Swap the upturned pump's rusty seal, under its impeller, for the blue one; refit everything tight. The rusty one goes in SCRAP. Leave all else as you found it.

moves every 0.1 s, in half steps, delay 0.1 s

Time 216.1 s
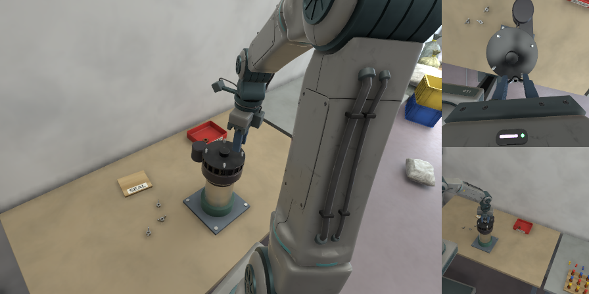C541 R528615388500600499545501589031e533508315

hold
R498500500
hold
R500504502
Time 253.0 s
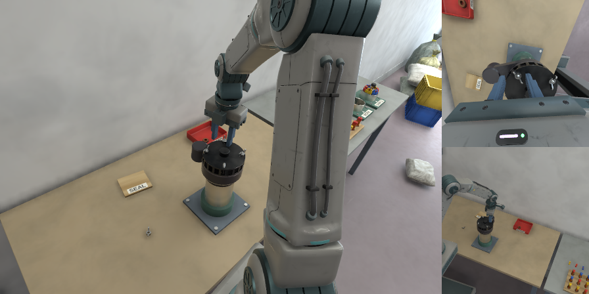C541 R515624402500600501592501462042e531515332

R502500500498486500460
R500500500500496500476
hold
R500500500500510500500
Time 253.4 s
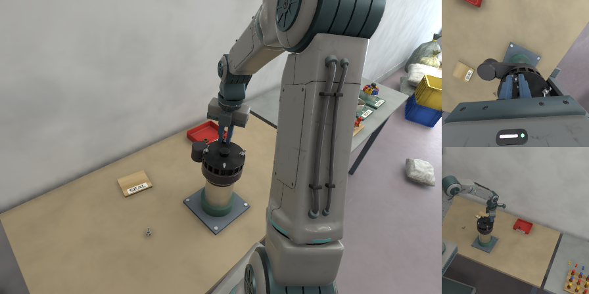C541 R516625402500600500596500471012e531515332

R500500500500550500500
R500500500500596500500
R500500500500622500500
R500500500498628500500e480498498
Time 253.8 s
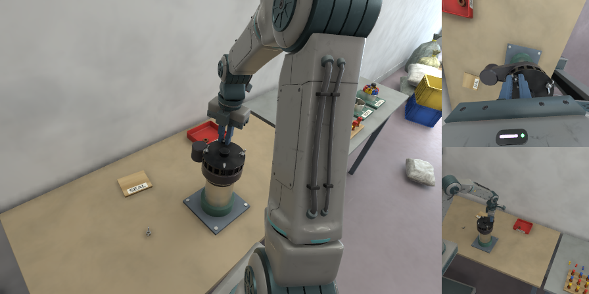C541 R515625402500600500575500433012e528514331

R500500500498628500500
R500500500498620500500
R500500500500580498500
hold
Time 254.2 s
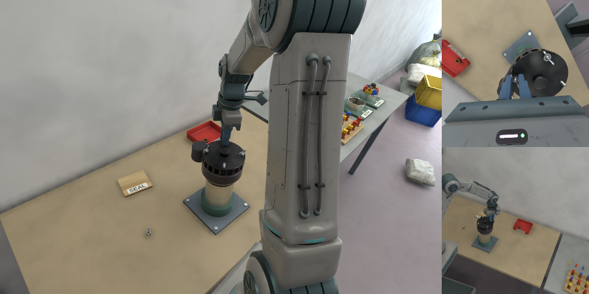C541 R516624402499600500501500400012e524514331

hold
R500500500500504500500
hold
hold
R500500500500502500529
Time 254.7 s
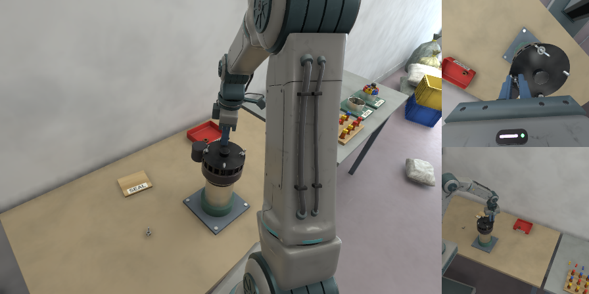C541 R516624402500600500494500400012e524514331

hold
hold
hold
R500498500
R500492500
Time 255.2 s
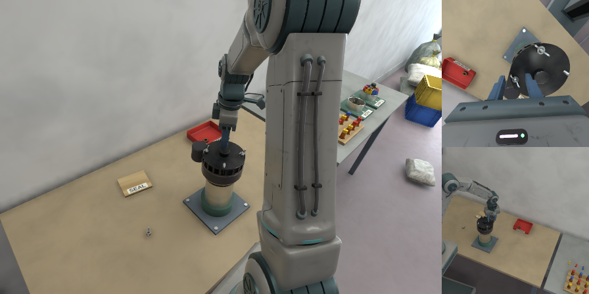C541 R516625402500600500494500400041e524514331

R500484500500498500500
R500478500500496500500
R488474489500496500500
R467468471500496500500
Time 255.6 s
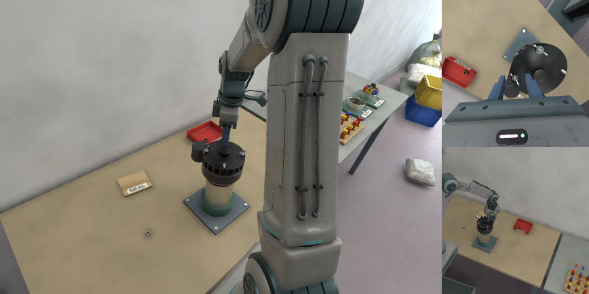C541 R515621402500600500496500400041e524513329

R440470451500496500500
R423482436500496500500
R416496430500496500500
R415504428500496500500
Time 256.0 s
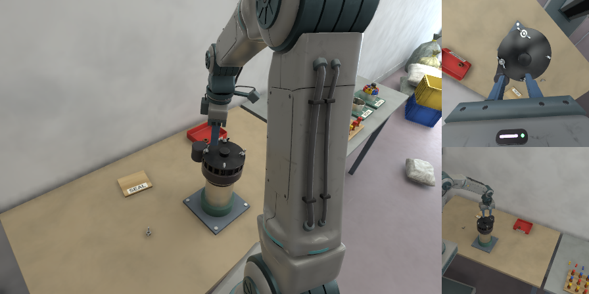C541 R503617392500600500498500400041e522510319

R413510427498496500500
R415520428498496500500
R418534432500496500500
R421546435500496500500
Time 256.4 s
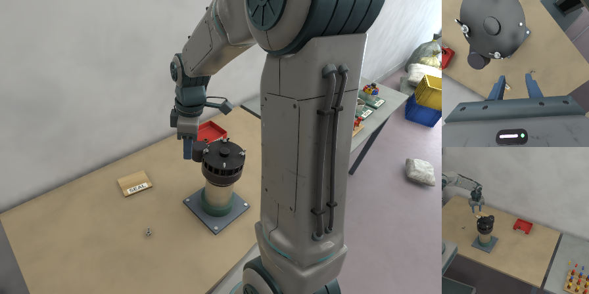C541 R485619378500600500501500400041e518509315

R429558439e469512514
R433572446500496500500
R444584454
R453594460500496500500
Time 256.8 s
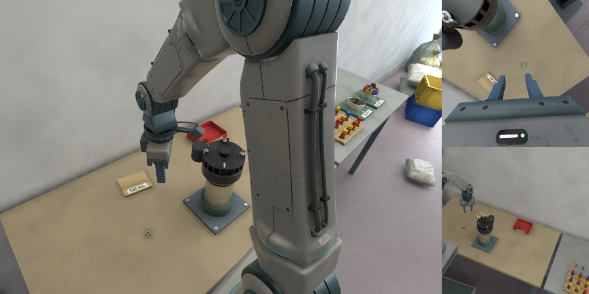C541 R471632366500600500503500400041e510512319

R462600468500496502500
R470604476500496502500
R479608483
R484610489500496500500
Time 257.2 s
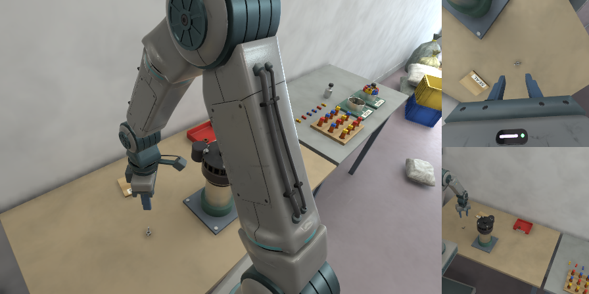C541 R463656360500600500506500400041e496521328

R489606492500496500500
R495598495500496500500
R498572498
R500536500
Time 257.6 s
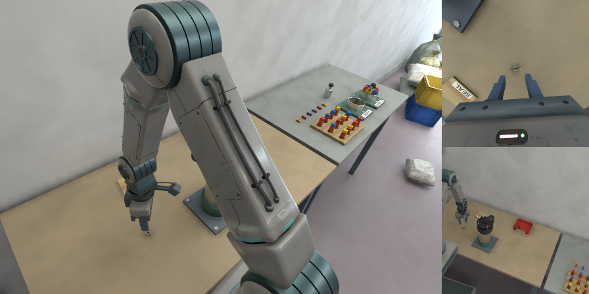C541 R462675358500600499508499400041e484534337

hold
hold
hold
R500522500500494500500
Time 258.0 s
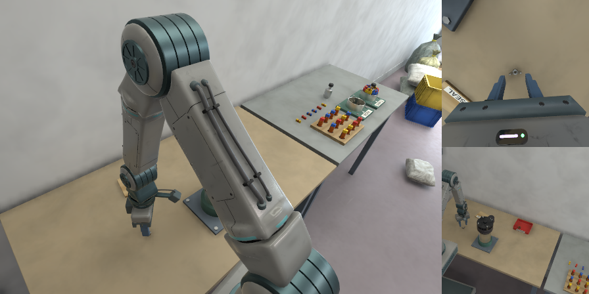C541 R462676358500600500508500400041e484535337

R502542500500490500500
R502548500
R500534502
R500522500
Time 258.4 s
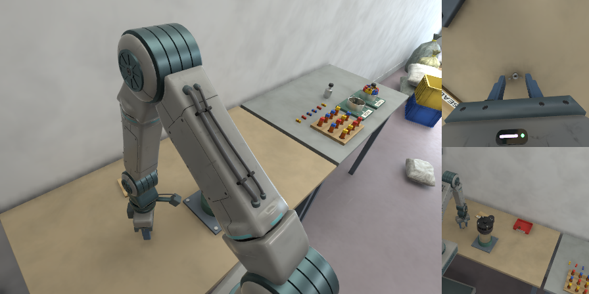C541 R462684358500600500513500401041e480541341

R500512500500500500460
R500506500500500500460
R500502500500500500490
R500502498500500500490
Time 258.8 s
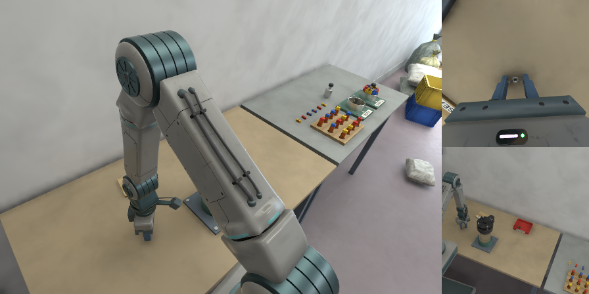C541 R462686359500600500513500401031e479542342

R500500498500500500490
R500490498
R500474500e517480495
R502444500e534456484
R504418503
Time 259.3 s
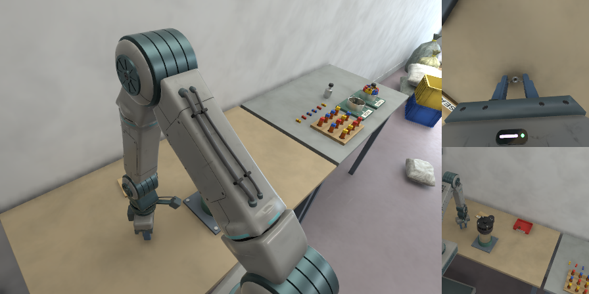C541 R462682358500600500513500401031e482538340

R508398502
R512390502
R517386506
R523388509
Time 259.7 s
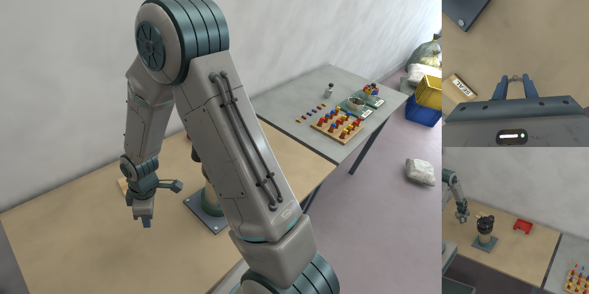C541 R463662359500600500513500401031e495523330

R531392510
R540394514500492500500
R549398518500456500500
R557406520500416500500
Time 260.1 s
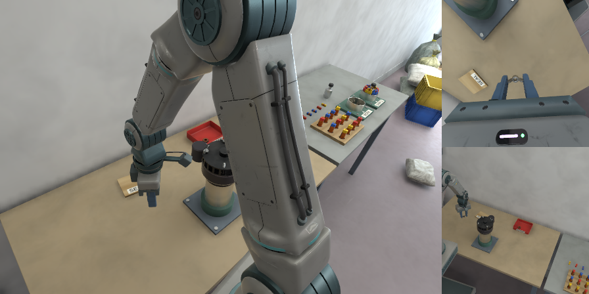C541 R470640361500600500517500402031e511512319

R567418524500390500500
R573428525500384500500
R578440526500384500500
R582452529500386500500
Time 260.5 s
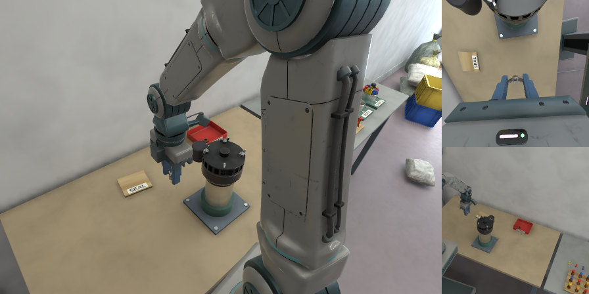C541 R484623366499600500579501439031e524507310

R585462532500388500500
R589472532500388498500
R591480533500388498500
R586488530500386500500
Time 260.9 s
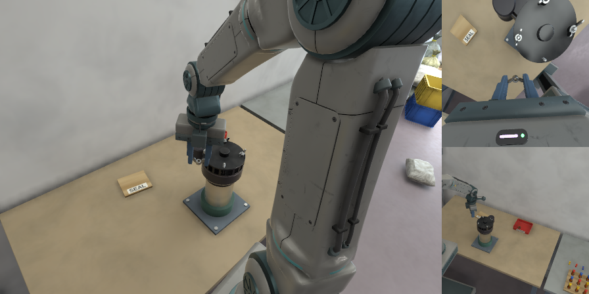C541 R502616372500600500599500513031e529505306

R576492526500392500500
R548498516502428500500
R519500506502468498500
hold
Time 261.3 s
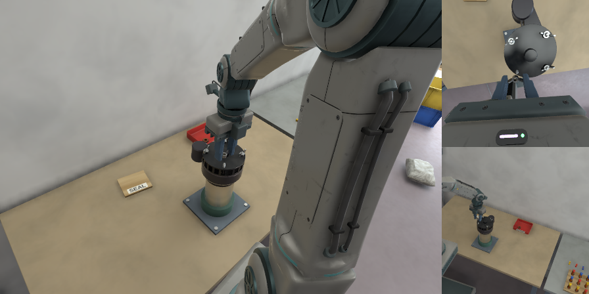C541 R515615376500600500574500567031e531505306

R498500500
hold
R500512500
R500534500
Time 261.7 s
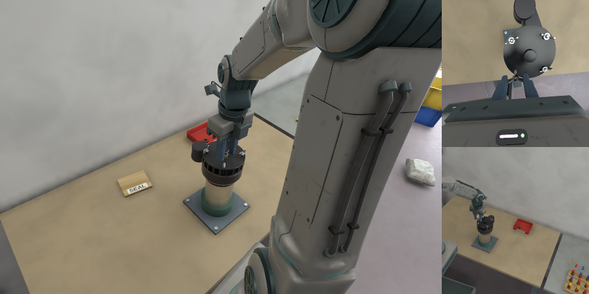C541 R515615376500600500573500568031e531505306

R500544500
R500536502
R500524500
R500520498e507504516
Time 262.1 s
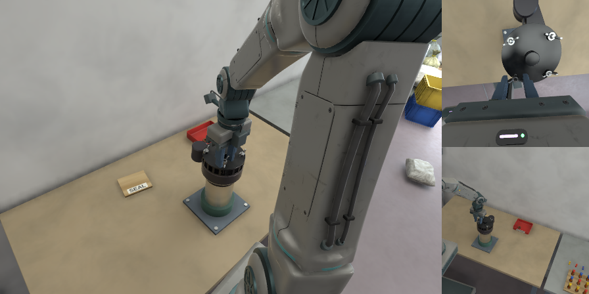C541 R515622376500600500573500568031e531506311

R500516500500522500500
R500508500500560500500
R500506500498590500500
R500506500498600502500
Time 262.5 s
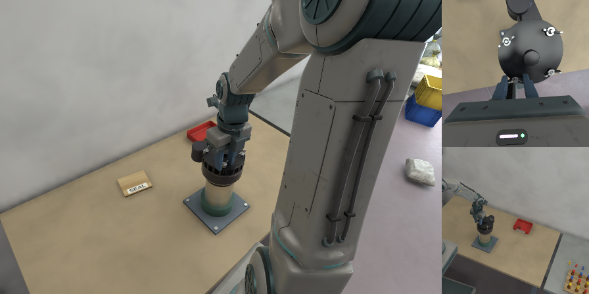C541 R515624376500600500592500539031e531507312

R500506500500602500500
R500506500500604500500
R500506500500604500500
R500506500500602500500
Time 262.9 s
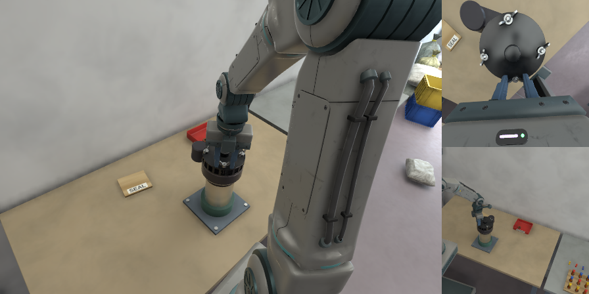C541 R515624376500600500598500479031e530507312

R500506500500582500500
R500506500500544500500
hold
hold
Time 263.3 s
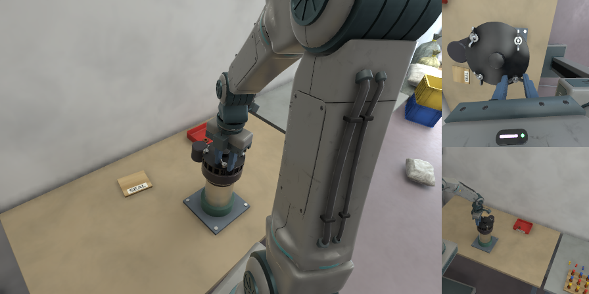C541 R515624376500600500579500438031e529507312

R500504500498502500511
hold
hold
hold
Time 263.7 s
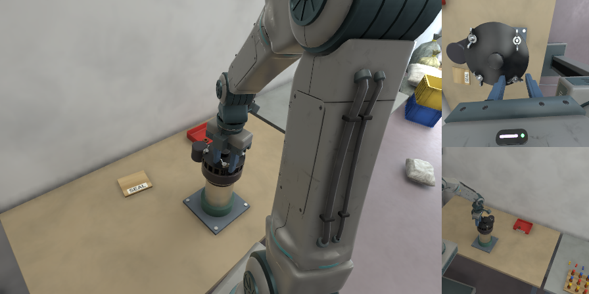C541 R515625376500600499578499438042e529507312

R504498503
R515490515
R532482525
R546484505
